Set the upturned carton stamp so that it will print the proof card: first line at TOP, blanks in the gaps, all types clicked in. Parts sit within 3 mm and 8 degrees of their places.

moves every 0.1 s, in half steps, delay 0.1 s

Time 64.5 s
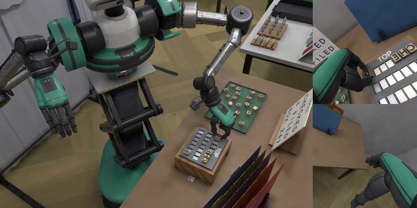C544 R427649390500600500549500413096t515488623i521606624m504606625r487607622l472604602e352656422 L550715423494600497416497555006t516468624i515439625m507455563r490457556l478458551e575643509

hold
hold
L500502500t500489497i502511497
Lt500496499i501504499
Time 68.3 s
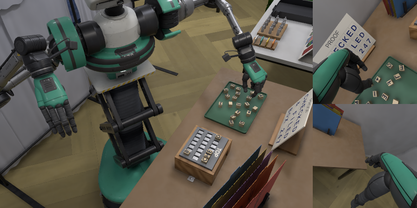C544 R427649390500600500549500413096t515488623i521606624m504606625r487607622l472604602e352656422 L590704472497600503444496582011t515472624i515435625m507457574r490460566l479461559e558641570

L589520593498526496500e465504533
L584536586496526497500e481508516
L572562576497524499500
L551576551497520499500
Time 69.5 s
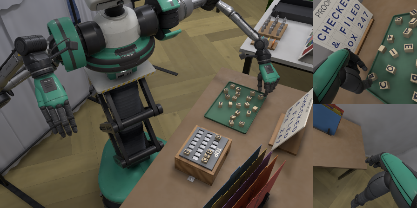C544 R427649390500600500549500413096t515488623i521606624m504606625r487607622l472604602e352656422 L613728497500600500470500595011t515472624i515435625m507457574r490460566l479461559e554645574

hold
L499508503
L500516504
L501520502
L502520499t500498500i500502500
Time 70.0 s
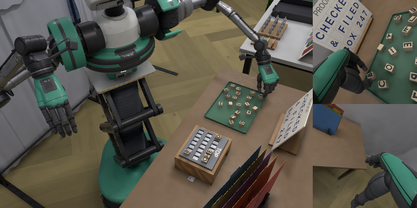C544 R427649390500600500549500413096t515488623i521606624m504606625r487607622l472604602e352656422 L613731497500600500470500595011t515472624i515435625m507457574r490460566l479461559e554645574

L500518500t500496500i501505500
L500514500t500496500
L500506500t500496500i501505500
L500502500t500496500i500504500
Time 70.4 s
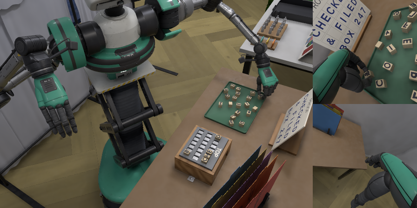C544 R427649390500600500549500413096t515488623i521606624m504606625r487607622l472604602e352656422 L613734497500600500470500595006t515469624i516439625m507457574r490460566l479461559e556645572

Lt500498499i500503499
Lt501493498i501507497m500500498r500500498l500500499
Lt501488496i502512495m500500497r500500497l501500497
Lt501487496i502512496m500500497
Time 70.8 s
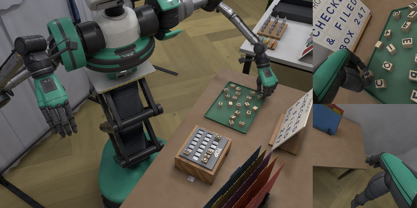C544 R427649390500600500549500413096t515488623i521606624m504606625r487607622l472604602e352656422 L613734497500600500470500595004t515468624i516441625m507457573r490460565l478461559e556645572

L500498500t501487496m500500497r500500497l501499497
L500492500m500500497r500500497
L500482500500502500500i502512496m500500497l500500498
L497456499501504502500m500500497r500500497l500500498e488500512
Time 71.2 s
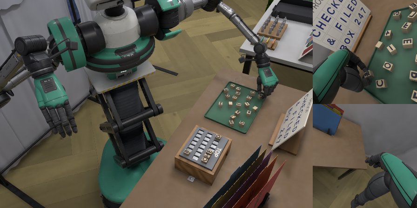C544 R427649390500600500549500413096t515488623i521606624m504606625r487607622l472604602e352656422 L613733497500600500470500595003t515467624i516441625m507456569r490460561l479460555e556645572

L494430496501506502500e483496519
L482404482501510502500m500500497r500499497l500499498e484494519
L465392464502516504500e492492511
L445404440504520505500m500500497l500499498e505490497
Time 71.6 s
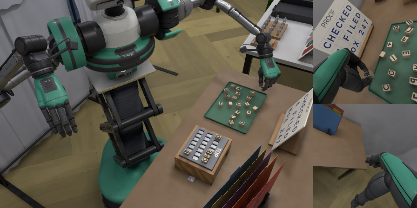C544 R427649390500600500549500413096t515488623i521606624m504606625r487607622l472604602e352656422 L611717495499600500476500597003t515467624i516442625m507456566r490459558l479460553e552645576

Re500500500 L428430419504522505500r499499499e519488484
L417454406503522505500e530490470
L413472402503522507500m500499499r500499499l500499499e537494458
L411480398503524505500
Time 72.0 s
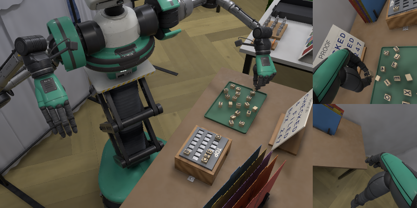C544 R427649390500600500549500413096t515488623i521606624m504606625r487607622l472604602e352656422 L595703478496600503492497600003t515467624i516442625m507456564r490458557l478459551e555642573

L410488399503526505500
L408490400503524505500
L408494400504524505500
L410498399504526505500
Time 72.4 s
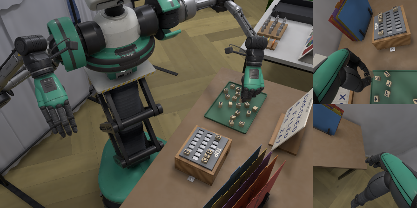C544 R427649390500600500549500413096t515488623i521606624m504606625r487607622l472604602e352656422 L576701456494600507510494599004t515467624i516442625m507455563r490458556l478458551e566640560

L410500399504526505500
L410500399504524505500e534490386
L410498399504522503500e524482380
L410496399502522504500
